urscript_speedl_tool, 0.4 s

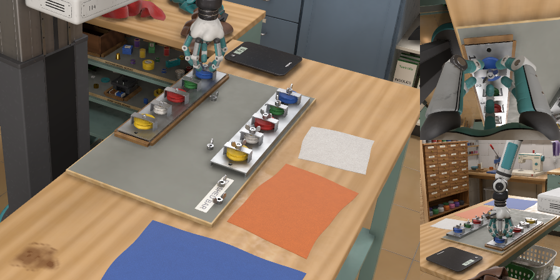R 47 926 1920, 1 100 0, 8 0 -100, 47, tips 0 -32 147, 30 -10 147, 19 26 146, -19 26 147, -36 -12 147. Camera 997, 4 53 85, 100 -7 0

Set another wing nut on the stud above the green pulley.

speedl(in_tool([0.000, 0.010, -0.039, 0.00, 0.00, -0.02]), a=5)
rq_move(191)
set_thumb([0.000, 0.009, -0.001])
set_index([-0.008, 0.002, 0.000])
set_middle([-0.007, -0.009, 0.000])
set_ring([0.004, -0.006, -0.001])
set_little([0.015, 0.006, 0.000])
